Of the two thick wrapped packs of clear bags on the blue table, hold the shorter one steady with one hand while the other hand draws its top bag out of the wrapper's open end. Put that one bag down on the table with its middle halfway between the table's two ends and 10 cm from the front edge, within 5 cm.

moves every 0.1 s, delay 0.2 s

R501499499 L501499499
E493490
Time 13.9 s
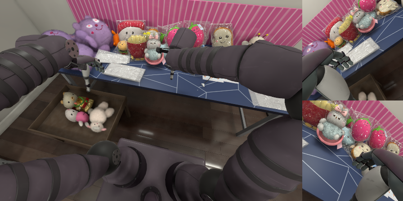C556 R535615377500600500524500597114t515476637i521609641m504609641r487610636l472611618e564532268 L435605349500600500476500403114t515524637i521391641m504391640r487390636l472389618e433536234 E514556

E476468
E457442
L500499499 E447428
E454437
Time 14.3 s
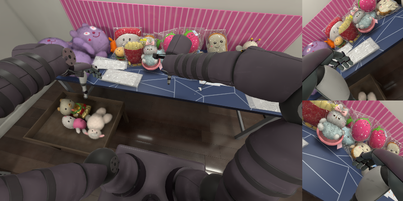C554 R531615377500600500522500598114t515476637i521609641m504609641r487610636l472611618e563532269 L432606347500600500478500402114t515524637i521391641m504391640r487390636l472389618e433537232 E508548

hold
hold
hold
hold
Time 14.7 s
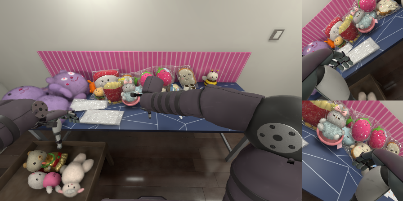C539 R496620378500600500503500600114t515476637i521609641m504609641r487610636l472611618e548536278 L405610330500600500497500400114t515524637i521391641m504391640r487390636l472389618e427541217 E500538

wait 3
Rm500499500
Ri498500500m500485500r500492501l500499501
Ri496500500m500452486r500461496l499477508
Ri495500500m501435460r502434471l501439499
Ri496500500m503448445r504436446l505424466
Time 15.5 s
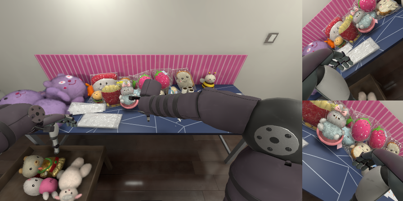C538 R494620378500600500502500600108t515476637i519609641m504587638r487595637l472605621e547537278 L403611328500600500499500400114t515524637i521391641m504391640r487390636l472389618e427542216 E500538

Rm502476458r503464447l506450442
Rm501494480r502490470l505485450
Rm500499493r501498490l502502476
Rr500500493l501501492
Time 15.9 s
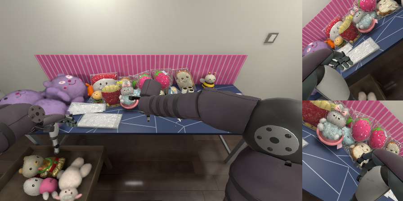C538 R494620378500600500502500600082t515475637i515609641m506536583r491531578l477530570e547537278 L403611328500600500499500400114t515524637i521391641m504391640r487390636l472389618e427542216 E500538

R499500499t500509502i500489500r500501494 L500500500t500491502i500511500m500511500r500511500l501507503
R498501500501499501500t500511502i500488500l500500499 L499501502501500500500t500489502i500512500m500512500r500512500l501510503
R494502500502497501500t500515502i500488500 L495503506502500500500t500488502i500512500m500512500r500512500l500511502
R491505501503495502500t500511501i500488500 L491505511503500500500t500487500i500512500m500512500r500512500l500511500
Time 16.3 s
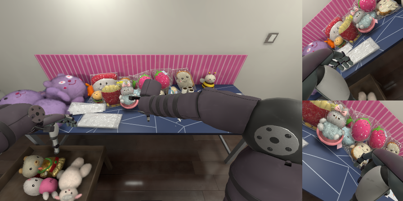C538 R494620378500600500502500600075t515479638i515603641m506535580r491532571l478531563e547537278 L403611328500600500499500400107t515519639i521397641m504397641r487397636l472394620e427542216 E500538

R486508502505493502500i500488500 L486508517504501500500t500488500i500512500m500512500r500512500l500510499
R481511504507491503500i500488500 L481512524505501500500t500489500i500512500m500512500r500512500l500510499
R476513505509489504500t500505498i500488500 L477515530507501500500t500488500i500512500m500512500r500512500l500511500
R473515505510487505500t500509499i500488500 L474517534508501500500t500489500i500512500m500512500r500512500l500512500
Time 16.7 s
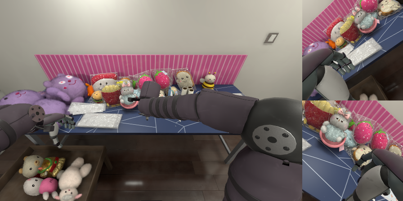C538 R489623379498600505494495600052t515493640i515585641m506535580r491532570l478531563e546537279 L399613334501600504498504400072t515502640i521415641m504414641r488414636l473410621e424541221 E500538

R471516505510487505500t500511500i500488500 L473518536509501500500t500491500i500512500m500512500r500512500l500512500
R472517504509487505500t500511500i500488500e493504511 L473518535509501500500t500494500i500512500m500512500r500512500l500512500
R473517504509487504500t500509500i500489500e504508520 L474518534508500500500t500495500i500505500m500505500r500505500l500510500
R474519504509486505500t500507500i500495500e517514531 L475518534508500500500t500495500i500505500m500505500r500505500l500505500
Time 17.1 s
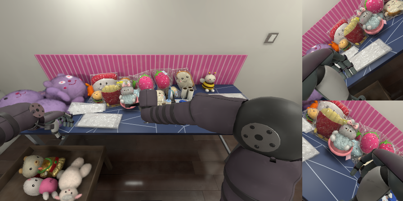C538 R481627382493599514483485597035t515503640i515571641m506535580r491532570l478531563e542538281 L392619344501599511497511401047t515490640i521429641m504428641r488428636l473424621e417539232 E500538

R474519505509486505500t500506500i500497500e524519539 L475519535508501500500t500494500m500503500l500503500
R476517506509487506500t500507500e525522541 L476519534508501500500t500502500m500502500
R477515506508488505500t500508500 L478518531508501501500t501491498i500507498m500504499
R479514506508489505500t500501500i500495499 L480517528507500501500t500497500i500502500m500501500
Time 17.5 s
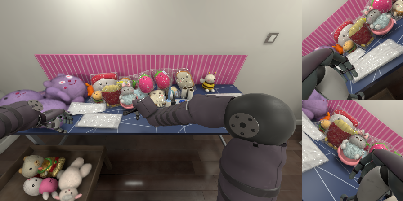C538 R472633384487597522469474592022t515513640i515564641m506535580r491532570l478531563e548543291 L383625356502598520496520402034t515484640i521435641m504435641r488434636l473432621e412540246 E500538

R479514506508488505500t500509498i501487496m500500497r500500497l500501498e523530540 L481515528507500501500t500490499i500504499m500503499
R479516507508488505500t500504499i500496499m501500500r500500499l499500500e525535543 L481515531508500501500t499501501i500496501m500499501
R479518507509488505500t501511498i501494498m500500498r500500498l500500498e530545547 L481516534509501500500
R478519508509488505500t500499501i499508502m500500502r500500502l500500501e537561554 L480518535509501500500m500498500
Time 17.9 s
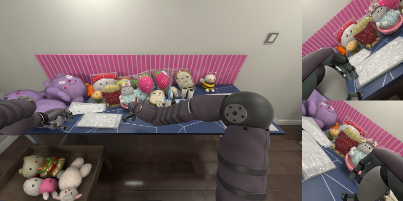C538 R463639387478593529457464583007t515523639i516555638m507535578r491532568l478532561e554551303 L376632368502596527495528404024t515477639i521439640m504437640r488435636l473432621e415540264 E500538

R478519507509488506500e545580558 L481520534509501500500
R481517509509488506500e549598557 L484521533508501500500e489522544
R484515509508489506500e546609548 L487520530508501500500
R487514509508490505500e536616538 L489519527507501499500
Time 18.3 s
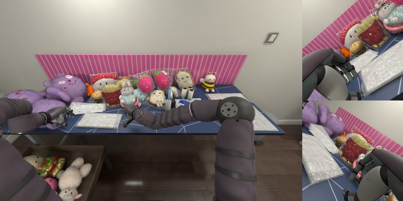C538 R455646389470589534448454572011t515522640i515562640m507535580r491532570l478532562e566573321 L370638380502593536494536407030t515480640i521436641m504436640r488435636l473432621e415545283 E500538

R488513509507492504500e525614527 L492517524506500499500
R490513508506493503500e514606517 L494516522505500499500
R492512507505494503500e506594508 L496514519505500500500e494513515
R494511505505494503500e501579502 L497512516505500500500e493515517
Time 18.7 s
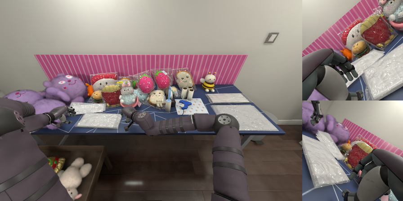C538 R450650392463585537444447564012t515522640i515562640m507535580r491532570l478532562e576608331 L367644388503591541493542409030t515480640i521436641m504435640r488435636l473432621e411552292 E500538

R495509504504495502500e497564499 L498510512
R496507503504496502500e497548497 L499508510503501500500
R497506502e496535497 L500505507
R498504501502498501500e498524497 L501503505
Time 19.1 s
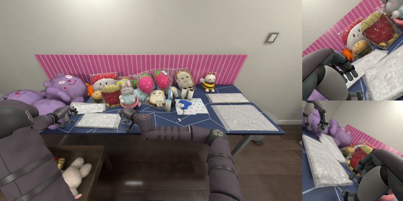C538 R448653394459582539441443557012t515522640i515562640m507535580r491532570l478532562e576630331 L365648394503589545494545411030t515480640i521436641m504435640r488435636l473432621e409556297 E500538

Re498515498 L501502502501500500500
hold
hold
hold
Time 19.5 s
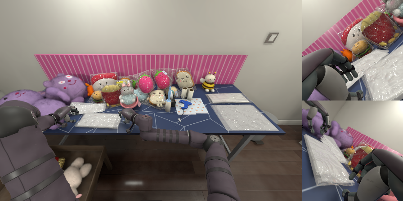C538 R447655395457581540440441555012t515522640i515562640m507535580r491532570l478532562e575636330 L365650396504588547493547412030t515480640i521436641m504435640r488435636l473432621e409557299 E500538

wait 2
L501498499
R501498498 L501497499
L502497499
hold
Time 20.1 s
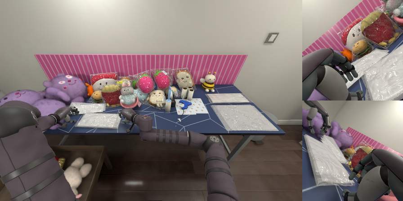C538 R447655395457581540440441555012t515522640i515562640m507535580r491532570l478532562e575637330 L365650396504588547493547412030t515480640i521436641m504435640r488435636l473432621e409557299 E500538

hold
hold
R497503500 L501501499
R494507501e491515500 L501505499
R489510502e486521500 L501507500
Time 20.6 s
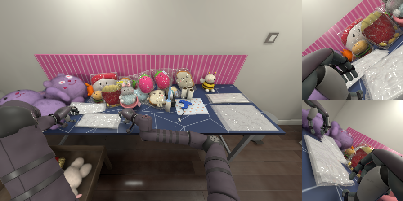C538 R447655395457581540440441555012t515522640i515562640m507535580r491532570l478532562e575637330 L366650396504588547493547412030t515480640i521436641m504435640r488435636l473432621e409557298 E500538

R487508502e484522500 L501508501
R487505502e484515501 L502507501
R488502502e486510501 L501507501
R492499501 L501505501
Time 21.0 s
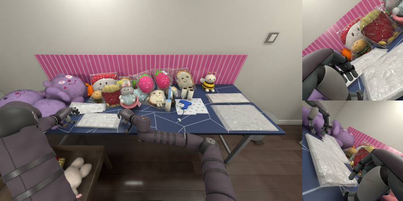C538 R442658396457581539440442555012t515522640i515562640m507535580r491532570l478532562e570643331 L366653396504588547493547412030t515480640i521436641m504435640r488435636l473432621e408559300 E500538

R495497500 L501504501
R499494500
R500491500 L501501500
R500489500
